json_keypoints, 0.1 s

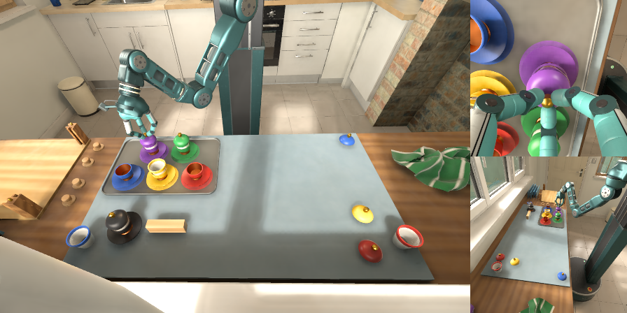R 384 -348 124, 0 0 -100, -89 45 0, 9, tips 0 -15 151, 11 6 150, -10 6 151. Base. Camera 947 -1 628, -66 -3 -75, -1 100 -4
{"arm": {"points": [383.8, -347.8, 244.1, 397.1, -354.7, 124.1, 370.9, -341.6, 124.1], "thumb": [0.0, -14.5, 151.3], "index": [10.7, 6.2, 150.5], "middle": [-10.4, 6.0, 150.5]}, "base": [0.0, 0.0, 0.000]}

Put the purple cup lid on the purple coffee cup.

{"arm": {"points": [383.2, -347.9, 238.9, 392.3, -352.8, 118.9, 374.4, -343.8, 118.8], "thumb": [0.0, -8.8, 148.8], "index": [5.2, 2.7, 147.5], "middle": [-3.7, 2.2, 147.1]}}
